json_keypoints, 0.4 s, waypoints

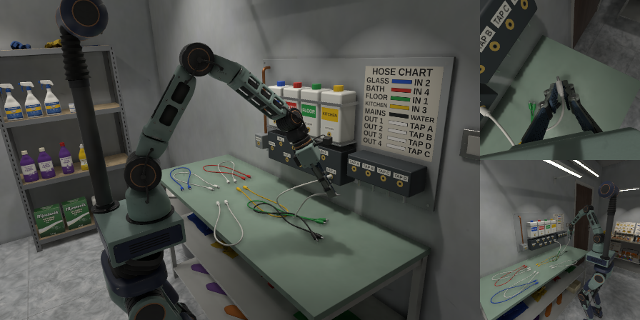R 583 -226 225, 34 -34 -88, -72 -70 -1, 14. Base. Camera -195 -960 700, 48 82 -32, 85 -52 -6
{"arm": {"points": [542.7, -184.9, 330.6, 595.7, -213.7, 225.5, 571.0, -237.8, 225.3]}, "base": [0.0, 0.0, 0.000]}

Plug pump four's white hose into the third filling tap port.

{"arm": {"points": [566.9, -221.4, 355.2, 624.9, -235.5, 250.2, 611.6, -259.9, 249.8]}, "base": [0.1, 0.0, 0.000]}
